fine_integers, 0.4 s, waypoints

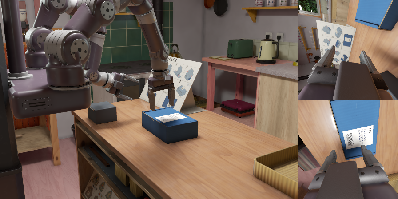R 483 -28 143, 8 3 -100, 100 -5 8, 80. L 460 202 165, 91 1 -41, -41 1 -91, 80. Base. Camera -184 -1110 516, 47 84 -26, 87 -49 -1
48271,-2793,14290,22450,21411,1278,7989,45961,20200,16480,-15112,15141,-9573,7960,0,0,0

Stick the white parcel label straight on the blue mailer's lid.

45204,-10724,16497,22138,21273,1638,7989,46056,20125,16503,-15119,15149,-9558,7960,-15,1,0
